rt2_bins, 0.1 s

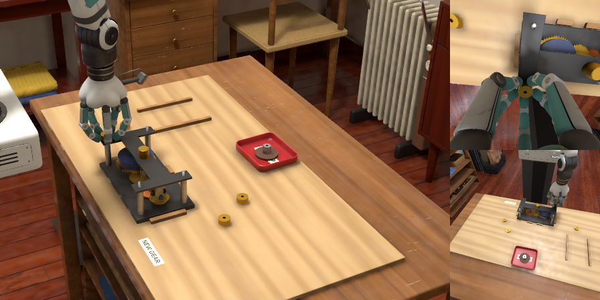R 376 189 867, 0 0 -100, -75 -66 0, 25, tips 0 -21 146, 20 -7 147, 12 16 146, -14 15 147, -19 -5 147. Base. Camera -70 -1248 1748, 39 75 -53, 89 -46 1

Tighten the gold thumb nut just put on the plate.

0 128 128 128 128 128 128 199 128 128 128 129 128 128 128 128 128 128 128 128 128 128 128 128 128 128
